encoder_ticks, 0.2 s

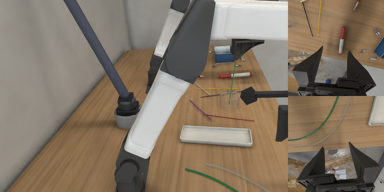R joints 0 29 69 86 89 -3, 398 -297 918, -7 2 -100, -5 100 3, 75. L joints 0 26 75 80 87 -3, 396 296 913, -2 -5 -100, 4 100 -5, 75. Camera 213 -719 1276, -18 87 -46, 98 14 -13
2051,2380,2837,3024,3057,2018,75,2045,2340,2904,2964,3041,2018,75

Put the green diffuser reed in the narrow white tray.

2066,2359,2869,2998,3059,2032,70,2045,2340,2904,2964,3041,2018,75
